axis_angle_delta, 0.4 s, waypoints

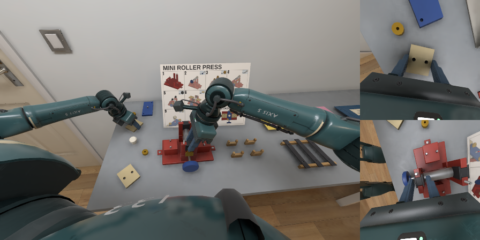R 377 80 122, -12 27 -96, 91 41 0, 31. L 470 403 15, 34 -6 -94, -19 -98 -1, 57. Base. Camera 107 27 497, 68 23 -70, 32 -95 0

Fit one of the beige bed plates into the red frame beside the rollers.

right position: 1.2 -3.9 2.2; rotation: 0.17 0.00 -0.99 4.6; gripper: 4.6
left position: -0.9 -2.8 3.4; rotation: 0.00 -0.01 -1.00 6.6; gripper: 4.8
